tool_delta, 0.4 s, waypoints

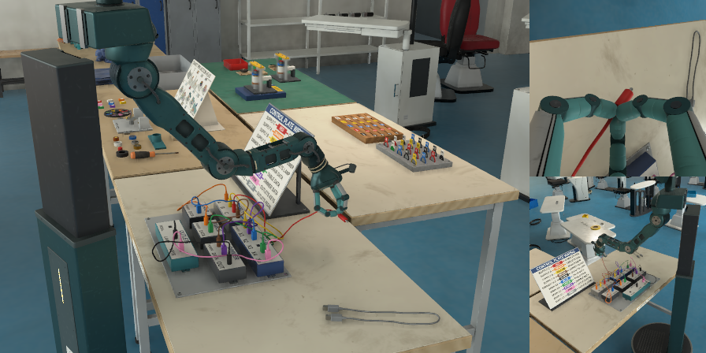R 226 816 1712, 35 82 -45, -43 -28 -86, 2, tips 0 -10 136, 6 4 134, -9 5 136. Base. Camera 1744, 0 37 93, 100 0 0

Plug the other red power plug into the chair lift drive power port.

R486497469499537461498t500503498i499499500m504497496
